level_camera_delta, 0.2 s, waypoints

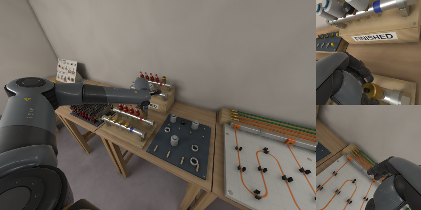R 470 174 101, 0 100 -1, 38 1 93, 96, tips 17 -13 122, 29 106 123, 6 107 125, -18 107 121. L -85 439 538, 6 98 -19, 33 -20 -92, 34, tips 16 -21 124, 26 -72 125, 6 -72 125, -13 -40 66. Base. Head 22 36. Camera 577, 0 58 81, 100 0 0

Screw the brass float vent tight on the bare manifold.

R500500500 L499500500499500499491t500495500i500505500m500505500r500500500
